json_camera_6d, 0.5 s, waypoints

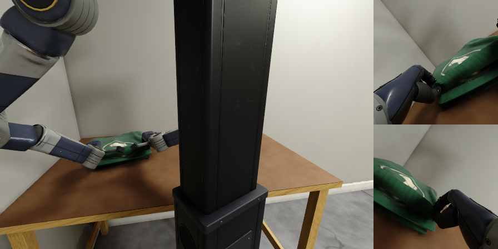R -216 118 940, -25 63 73, -39 -76 52, 3, tips 13 43 122, 21 60 126, 4 61 127, -12 51 122, -27 53 109. L -415 153 840, -25 63 74, 39 76 -52, 0, tips 19 -45 121, 17 -62 126, 3 -57 125, -13 -51 122, -28 -54 109. Base. Camera 1275, -2 -95 -30
{"right": {"position": [-0.216, 0.118, 0.940], "rotation": [-0.886, 0.154, -0.437, -0.388, -0.761, 0.520], "gripper": 0.003, "thumb": [0.013, 0.043, 0.122], "index": [0.021, 0.060, 0.126], "middle": [0.004, 0.061, 0.127], "ring": [-0.012, 0.051, 0.122], "little": [-0.027, 0.053, 0.109]}, "left": {"position": [-0.415, 0.153, 0.840], "rotation": [0.888, -0.160, 0.431, 0.389, 0.762, -0.518], "gripper": 0.000, "thumb": [0.019, -0.045, 0.121], "index": [0.017, -0.062, 0.126], "middle": [0.003, -0.057, 0.125], "ring": [-0.013, -0.051, 0.122], "little": [-0.028, -0.054, 0.109]}, "base": [0.000, 0.000, 0.000]}

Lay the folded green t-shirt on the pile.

{"right": {"position": [-0.214, 0.122, 0.938], "rotation": [-0.887, 0.156, -0.434, -0.386, -0.767, 0.513], "gripper": 0.022, "thumb": [0.016, 0.025, 0.125], "index": [0.021, 0.066, 0.125], "middle": [0.004, 0.066, 0.125], "ring": [-0.012, 0.066, 0.122], "little": [-0.028, 0.067, 0.109]}, "left": {"position": [-0.414, 0.156, 0.837], "rotation": [0.888, -0.160, 0.432, 0.389, 0.762, -0.518], "gripper": 0.021, "thumb": [0.014, -0.025, 0.125], "index": [0.021, -0.064, 0.125], "middle": [0.004, -0.065, 0.125], "ring": [-0.013, -0.065, 0.122], "little": [-0.028, -0.067, 0.109]}, "base": [0.000, 0.000, 0.000]}
